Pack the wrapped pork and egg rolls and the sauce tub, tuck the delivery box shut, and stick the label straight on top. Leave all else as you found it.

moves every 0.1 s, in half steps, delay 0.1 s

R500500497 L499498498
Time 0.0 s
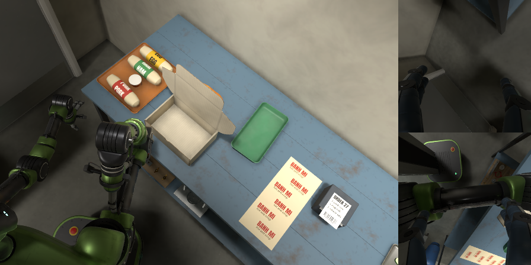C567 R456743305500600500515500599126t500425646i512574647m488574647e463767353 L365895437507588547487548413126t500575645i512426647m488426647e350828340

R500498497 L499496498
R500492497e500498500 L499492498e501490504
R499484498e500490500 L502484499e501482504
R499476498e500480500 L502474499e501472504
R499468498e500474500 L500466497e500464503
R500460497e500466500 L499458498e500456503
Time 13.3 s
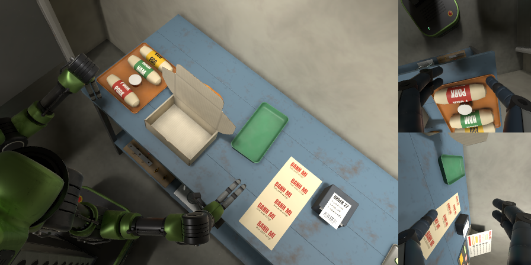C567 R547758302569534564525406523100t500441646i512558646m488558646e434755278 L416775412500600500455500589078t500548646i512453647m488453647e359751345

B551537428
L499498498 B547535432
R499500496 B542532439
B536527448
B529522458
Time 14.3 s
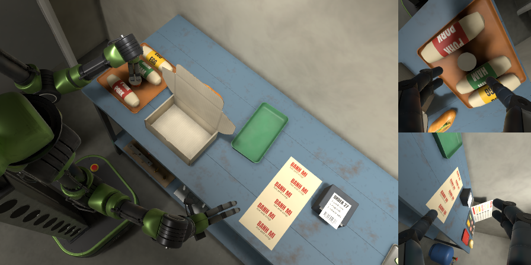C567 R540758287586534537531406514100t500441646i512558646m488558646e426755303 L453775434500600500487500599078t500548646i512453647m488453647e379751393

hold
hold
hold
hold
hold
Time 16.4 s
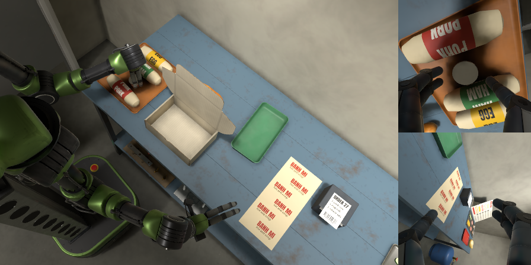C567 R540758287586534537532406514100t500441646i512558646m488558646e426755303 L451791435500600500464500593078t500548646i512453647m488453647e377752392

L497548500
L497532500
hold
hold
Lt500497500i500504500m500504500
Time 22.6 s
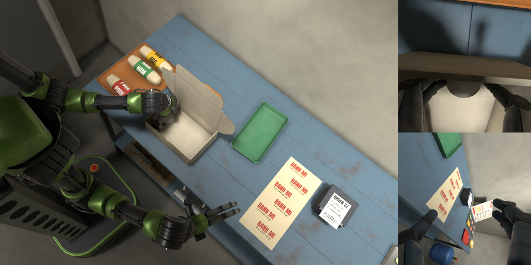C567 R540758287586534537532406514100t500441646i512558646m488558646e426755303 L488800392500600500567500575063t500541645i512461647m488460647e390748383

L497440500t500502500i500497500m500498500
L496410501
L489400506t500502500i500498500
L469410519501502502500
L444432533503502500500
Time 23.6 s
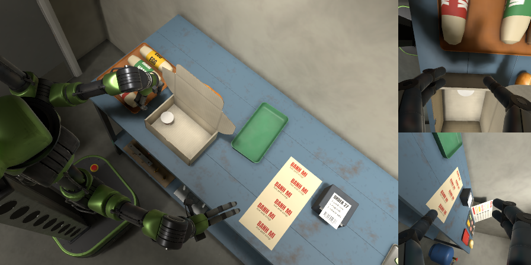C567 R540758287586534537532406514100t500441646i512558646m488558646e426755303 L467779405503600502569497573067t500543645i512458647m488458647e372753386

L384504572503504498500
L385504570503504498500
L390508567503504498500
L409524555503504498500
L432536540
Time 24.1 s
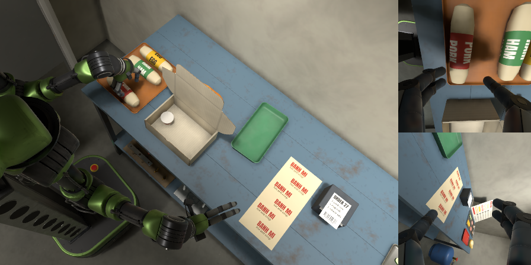C567 R540758287586534537532406514100t500441646i512558646m488558646e426755303 L446780418505600504571494571067t500543645i512458647m488458647e354755385

L460532523
hold
L492506503503500500500
L497502500
hold
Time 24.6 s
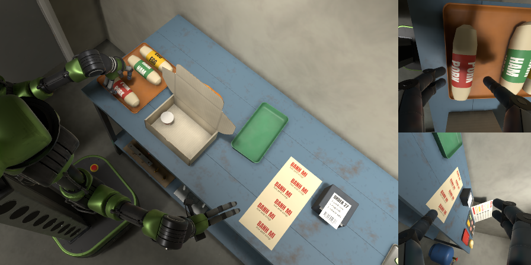C567 R540758287586534537532406514100t500441646i512558646m488558646e426755303 L439785422505600505571493570067t500543645i512458647m488458647e345755382

hold
L497520500
L499542498
L499554498
L499554498
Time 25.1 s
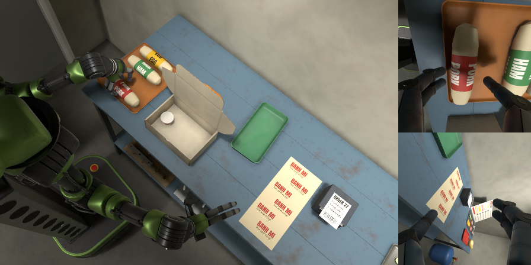C567 R540758287586534537532406514100t500441646i512558646m488558646e426755303 L439789422505600505571493570067t500543645i512458647m488458647e344755382

L499546498
L499538498
L497526500
hold
hold
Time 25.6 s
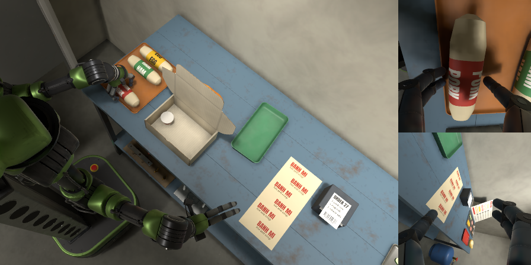C567 R540758287586534537532406514100t500441646i512558646m488558646e426755303 L439798422505600505571493570068t500543645i512458647m488458647e343755381

Lt500492500i500508500m500508500
L498504501t500488500i500512500m500512500
Lt500488500i500512500m500512500
Lt500488500i500512500m500512500
Lt500498500i500502500m500501500
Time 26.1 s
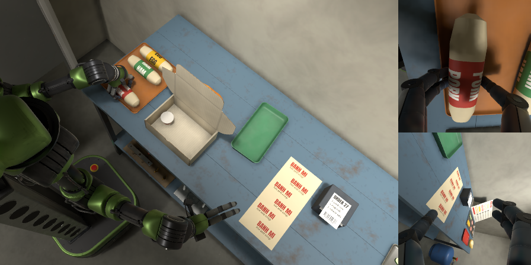C567 R540758287586534537532406514100t500441646i512558646m488558646e426755303 L439798422505600505571493570050t500534646i512467647m488467647e343755381

Lt500493498i500506499m500505499
Lt500488496i500510497m500509497
Lt500487496i500511497m500510497
Lt500486497i500512498m500512498
Li500512498
hold
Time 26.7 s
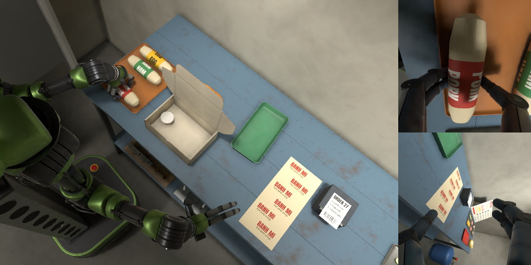C567 R540758287586534537532406514100t500441646i512558646m488558646e426755303 L439798422505600505571493570049t500532645i512467647m488467646e342755381

hold
L497470500
L497440500
L500406500
L505390496499502498500
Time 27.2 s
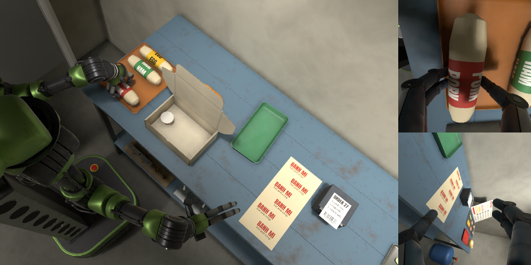C567 R540758287586534537532406514100t500441646i512558646m488558646e426755303 L439791422505600505571493570049t500533645i512467647m488467647e344755382

L522396483500502497500
L542416470504504495500
L572448455507504492500
L593472441508506491500
L609490432507508490500
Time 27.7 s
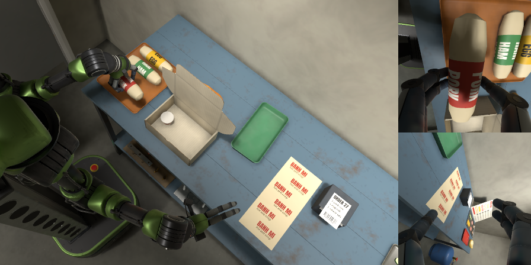C567 R540758287586534537532406514100t500441646i512558646m488558646e426755303 L448776417508599508572489568049t500533645i512467647m488467647e351755384

L614496428509508488500
L615498427509508488500
L615498427509508488500
L615498427507508487500
L615498427507508487500
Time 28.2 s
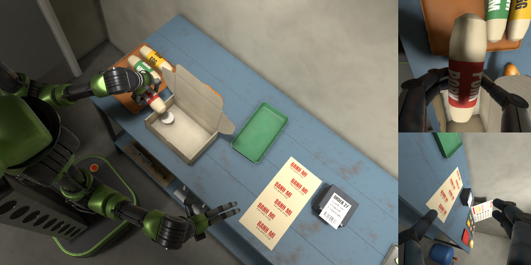C567 R540758287586534537532406514100t500441646i512558646m488558646e426755303 L475775401517598514575478562049t500533645i512467647m488467647e371753384

L615498427509508486500
L615498427509508486500
L615498427509508486500
L612498429509508488500
L598500437507506490500
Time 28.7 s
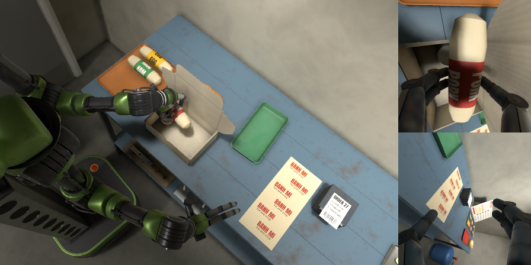C567 R540758287586534537532406514100t500441646i512558646m488558646e426755303 L500775387526595519576467556049t500533645i512467647m488467647e389748379

L579504449506506491500
L548504468504504492500
L523500485
hold
hold
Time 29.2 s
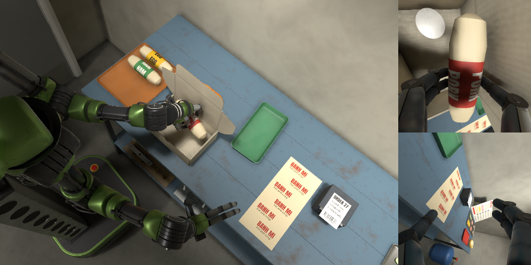C567 R540758287586534537532406514100t500441646i512558646m488558646e426755303 L512776380530593522576463553049t500533645i512467647m488467647e397744375

hold
hold
L497526502
L497554502498500501500
L497574502
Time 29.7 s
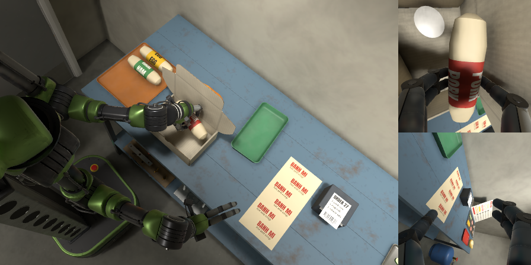C567 R540758287586534537532406514100t500441646i512558646m488558646e426755303 L512778380531593522576463553049t500533645i512467647m488467647e397744375

L498576501
L498570501
L497560500
L497550500
L497542500500498500500t500490498i500509498m500509498
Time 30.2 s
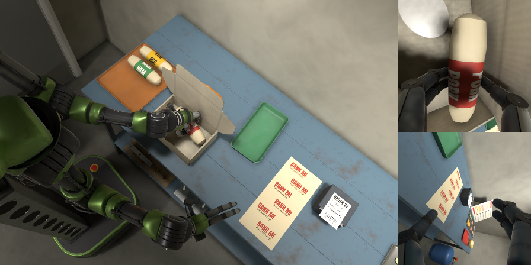C567 R540758287586534537532406514100t500441646i512558646m488558646e426755303 L512793380530593521576463554049t500533645i512467647m488467647e397744376

L497528500t500497500i500503500m500503500
Lt500501500i500499500m500499500
Lt500502500i500498500m500498500
Lt500503500i500497500m500497500
hold
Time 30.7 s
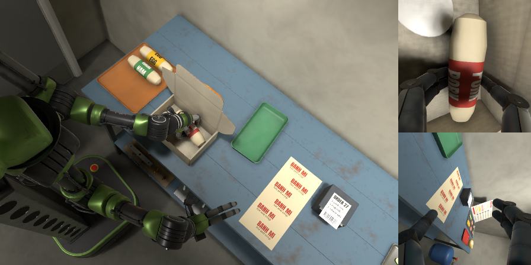C567 R540758287586534537532406514100t500441646i512558646m488558646e426755303 L512798380530593521576463554053t500535645i512465647m488465647e397743375

hold
hold
L497498500
L494488499506500491500
L493478498512500483500m500498500
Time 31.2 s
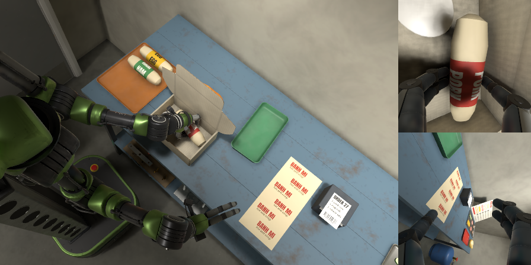C567 R540758287586534537532406514100t500441646i512558646m488558646e426755303 L512798380530593521576463554056t500537645i512464647m488464647e397743375

L492472499516498478500m500499500
L493474500517494477500i500503500m500503500
L496480505516488478500t500496499
L502486509517482479500t500491499i500507499m500507499
L503492513515480481500t500498500i500502499m500502499
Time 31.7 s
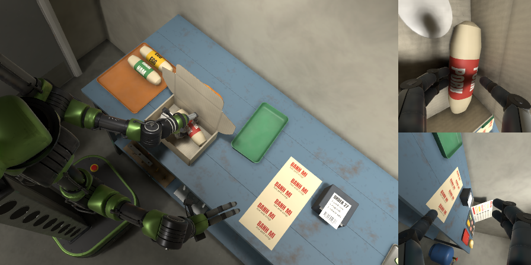C567 R540758287586534537532406514100t500441646i512558646m488558646e426755303 L511794381542585533567447552052t500535645i512466647m488465647e393746374

L503494510515480483500
L500496507509486488500
L498496504505492494500i500499501m500499501
Li500499501
hold
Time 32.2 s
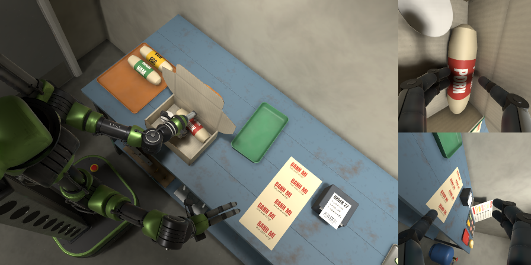C567 R540758287586534537532406514100t500441646i512558646m488558646e426755303 L512793382545578544556437555051t500534645i512466647m488466647e395744372

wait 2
Lm500501500
L495488496498500501500t500506500i500495500m500496500
L486466488495500506500i500494500m500495500
L477448480489498511500i500495500m500495500
L470440470479498519500i500499500m500498500
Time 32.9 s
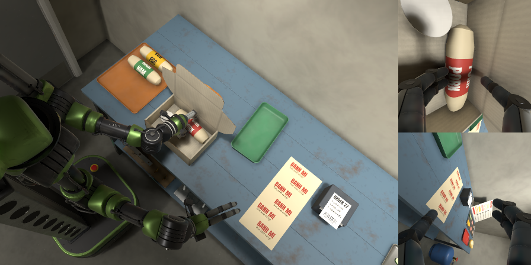C567 R540758287586534537532406514100t500441646i512558646m488558646e426755303 L511788381543580542557440556061t500539645i512461647m488462647e394745372

L461444472471500525500
L454452480469500529500
L440462503472500526500
L422472532477500523500
L404482559482500516500
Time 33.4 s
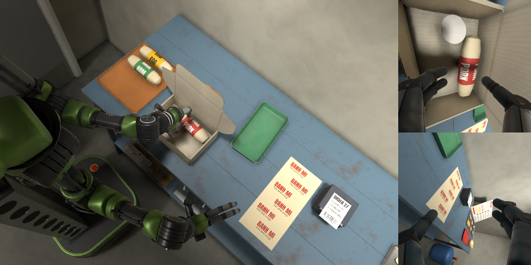C567 R540758287586534537532406514100t500441646i512558646m488558646e426755303 L500779379527593525565463566062t500540645i512461647m488461647e390747375

L393488577485500514500
L387492586487498513500
L387494589488498514500
L387494589488498514500
L387494589490498513500
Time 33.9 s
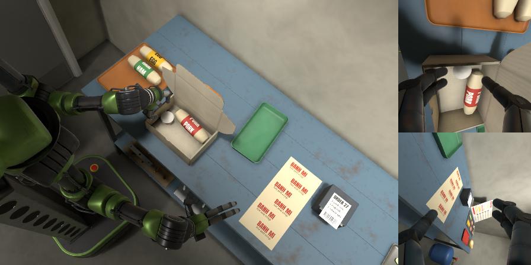C567 R540758287586534537532406514100t500441646i512558646m488558646e426755303 L479778394519597516567475570062t500540645i512461647m488461647e376752381

L386494588490498513500
L386494588490498513500
L393494590490498513500
L404494591490498513500
L434498598488498514500
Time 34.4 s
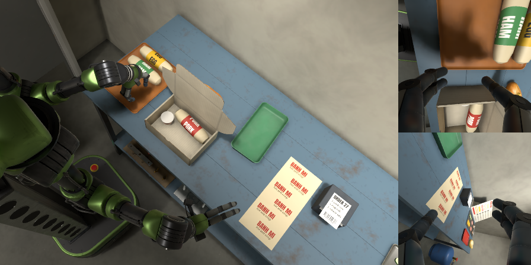C567 R540758287586534537532406514100t500441646i512558646m488558646e426755303 L456777412510599508568487572062t500540645i512461647m488461647e360755385

L479502607488498514500
L522504614489498511500
L551506619489498511500
L564506623490498513500
L571506625490498513500
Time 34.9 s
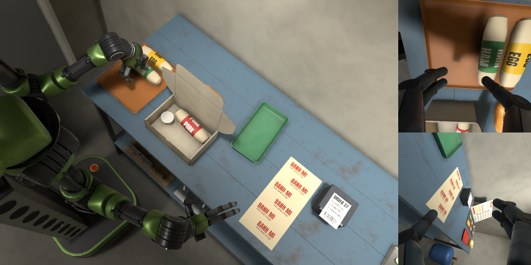C567 R540758287586534537532406514100t500441646i512558646m488558646e426755303 L456778435501600499568501573062t500540645i512461647m488461647e367754390

L569506623490498510500
L570508620490498510500
L560518605492498509500
L548534582493498508500
L531538554
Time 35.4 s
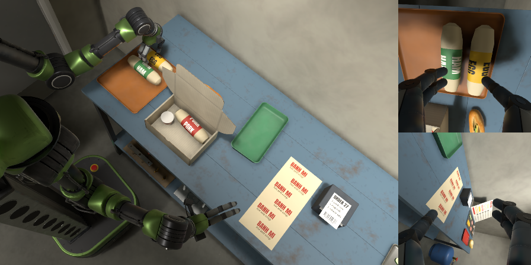C567 R540758287586534537532406514100t500441646i512558646m488558646e426755303 L471782461491599490566513574062t500540645i512461647m488461647e392743409

L513526527
L504512509
hold
hold
L497500500500500500500
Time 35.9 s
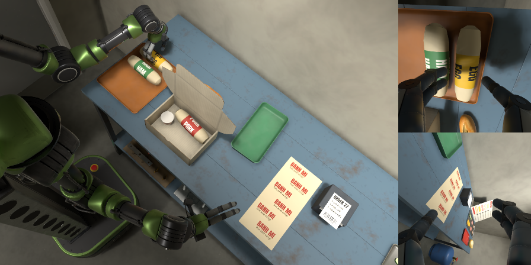C567 R540758287586534537532406514100t500441646i512558646m488558646e426755303 L473785465491599490566514574062t500540645i512461647m488461647e394741411

L497504500
L499520498498500501500
L499538498497500502500
L499550498495500504500
L500550500
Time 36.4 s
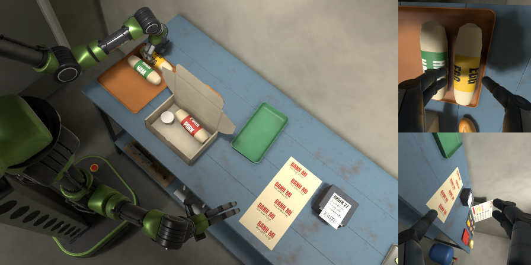C567 R540758287586534537532406514100t500441646i512558646m488558646e426755303 L473789464489599488566516574062t500540645i512461647m488461647e395741411

L498544501
L497538500
L497524500
L496514498500500500500
hold
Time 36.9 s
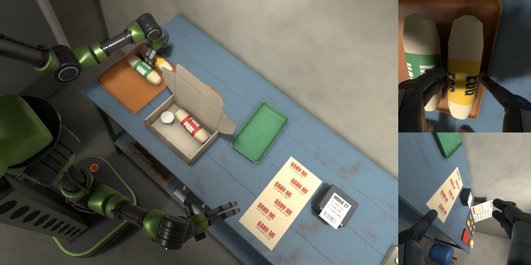C567 R540758287586534537532406514100t500441646i512558646m488558646e426755303 L473797465489599487566517574061t500539645i512461647m488461647e395740412

Lt500496501i500504500m500504500
L496506498t500488501i500512500m500512500
Li500512500m500512500
Lt500488500i500500499m500513499
Lt500496499i500503499m500503499
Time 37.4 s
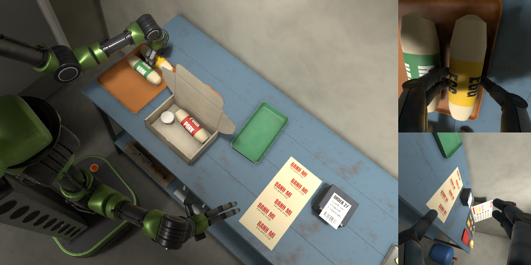C567 R540758287586534537532406514100t500441646i512558646m488558646e426755303 L473797465489599488566517574050t500534646i512467647m488467647e395740412

Lt500491497i500508498m500507498
Lt500487496i500512498m500510497
hold
Lt500486497i500512498m500511498
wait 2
L497474500
L497444500
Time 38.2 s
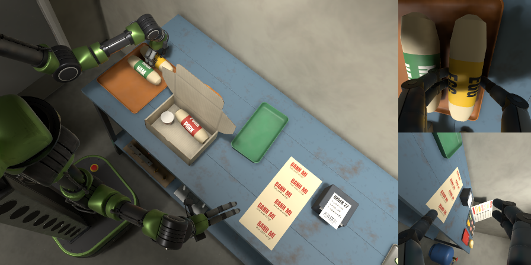C567 R540758287586534537532406514100t500441646i512558646m488558646e426755303 L473798464489599487566517573049t500533645i512467647m488467647e395740412

L499408498
L496390495
L487394480500498500500
L474412462498496501500
L457442434498494501500
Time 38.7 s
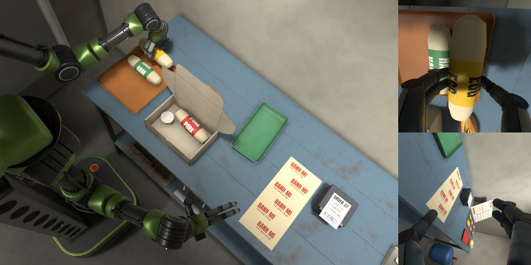C567 R540758287586534537532406514100t500441646i512558646m488558646e426755303 L473781463489599487566517574049t500533645i512467647m488467647e396740412

L443468410497494502500
L434486394497494502500
L429494388497492502500
L427498385497492502500
L428498384497492502500
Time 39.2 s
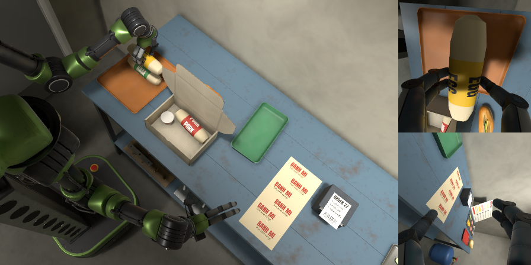C567 R540758287586534537532406514100t500441646i512558646m488558646e426755303 L461774443489598486562518577049t500533645i512467647m488467647e383749400

L434500384497492502500
L445500386497492502500
L477500391497490502500
L514500396497490502500
L553500404497492502500
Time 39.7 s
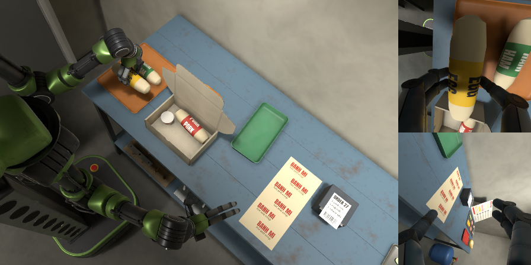C567 R540758287586534537532406514100t500441646i512558646m488558646e426755303 L450774422489598484557520580049t500533645i512467647m488467647e373753391

L578500408497492502500
L592498409496492501500
L596498409496492501500
L596498409497492500500
L597498410497492500500
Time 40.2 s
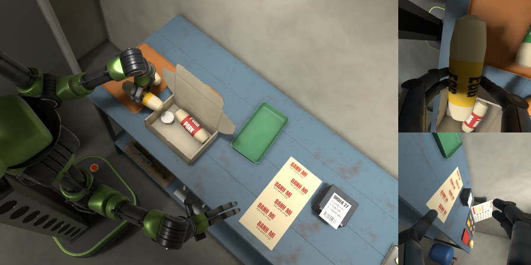C567 R540758287586535537532406514100t500441646i512558646m488558646e426755303 L466774402488597481552523583049t500533645i512467647m488467647e384750388

L597498410497492500500
L597498410497492500500
L596496411498492501500
L593498414497492500500
L583500424497492500500
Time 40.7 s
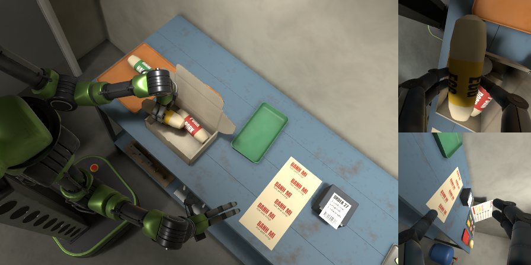C567 R540758287586534537532406514100t500441646i512558646m488558646e426755303 L489775382488597479546524585049t500533645i512467647m488467647e406738381

L565504437497494500500
L540502460
L518500481
hold
hold
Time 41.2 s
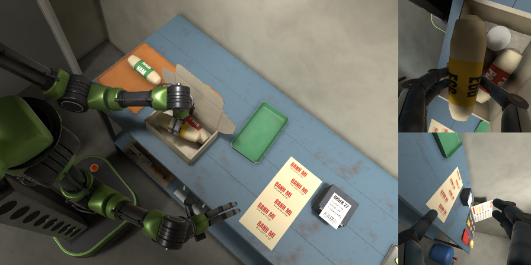C567 R540758287586534537532406514100t500441646i512558646m488558646e426755303 L500776371488597477543526587049t500533645i512467647m488467647e414732378

hold
hold
L504520495506502495500
L507542492512504493500
L506566491512506493500
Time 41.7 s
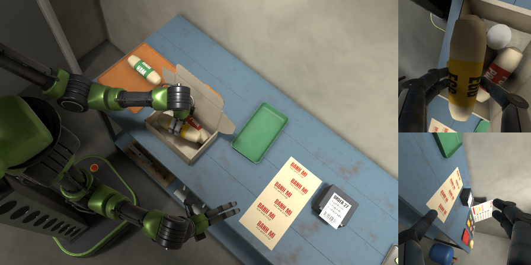C567 R540758287586534537532406514100t500441646i512558646m488558646e426755303 L501776371489597478543525587049t500533645i512467647m488467647e414732378

L502574496
L499574498
L497566500
L497556500
L497546500t500490498i500509499m500508499
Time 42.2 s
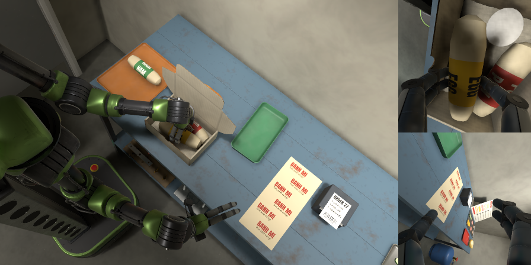C567 R540758287586534537532406514100t500441646i512558646m488558646e426755303 L502792370491598483546519587049t500533645i512467647m488467647e413733376

L497528500t500497500i500503500m500503500
Lt500501500i500499500m500499500
L498504501t500502500i500498500m500498500
Lt500503500i500498500m500498500
hold
